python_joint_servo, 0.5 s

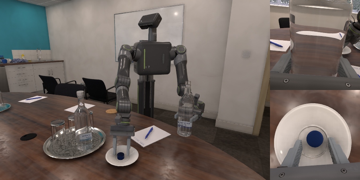R joints 52 19 28 10 -55 -165, 760 -377 26, 44 -15 -89, -32 -95 0, 50. L joints 34 -5 54 90 -43 87, 704 -40 136, 59 -81 -1, -81 -59 0, 72. Torso joints 680. Camera 1416 -462 481, -95 22 -24, 22 97 0
right.servo_j([0.911, 0.327, 0.489, 0.179, -0.953, -2.878])
right.gripper.move(0.050)
left.servo_j([0.597, -0.094, 0.949, 1.570, -0.744, 1.510])
left.gripper.move(0.072)
torso.move(0.680)

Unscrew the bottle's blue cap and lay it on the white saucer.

right.servo_j([0.895, 0.331, 0.548, 0.179, -0.995, -2.873])
left.servo_j([0.595, -0.095, 0.958, 1.563, -0.744, 1.519])
left.gripper.move(0.062)
